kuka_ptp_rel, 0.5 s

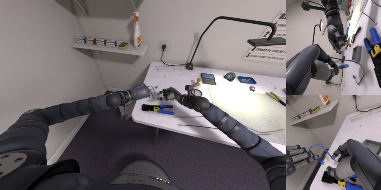R joints 35 45 -50 115 51 -35 78, 516 -31 871, -3 87 -49, 100 1 -4, 13, tips 15 27 124, 15 66 125, 7 43 74, -10 40 66, -22 39 60. L joints 46 50 -68 122 12 -23 8, 525 43 878, 76 -25 -60, -7 89 -45, 0, tips 16 -38 124, 17 -50 125, 6 -45 62, -10 -42 56, -22 -42 51. Torso joints 604. Base. Head 9 49. Camera 127 12 1312, 65 10 -75, 15 -99 0

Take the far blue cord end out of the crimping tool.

R: PTP_REL {A1 8.43, A2 0.23, A3 -3.66, A4 4.20, A5 -4.69, A6 -18.02, A7 0.23}
L: PTP_REL {A1 38.24, A2 -4.17, A3 -36.85, A4 -11.87, A5 44.15, A6 10.38, A7 -17.32}
SET_torso({t1 1.7})
